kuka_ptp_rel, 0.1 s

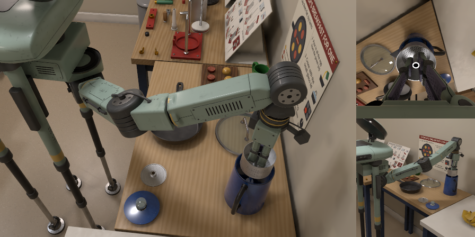R joints 52 113 -78 52 -78 113 28, 787 -244 224, 0 0 -100, -40 -92 0, 13. Torso joints 618. Base. Camera 637 -714 868, -9 66 -75, 99 14 1

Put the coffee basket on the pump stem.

PTP_REL {A1 0.37, A2 -0.40, A3 -0.01, A4 0.83, A5 -0.01, A6 -0.39, A7 0.37}
GRIP(0.0)
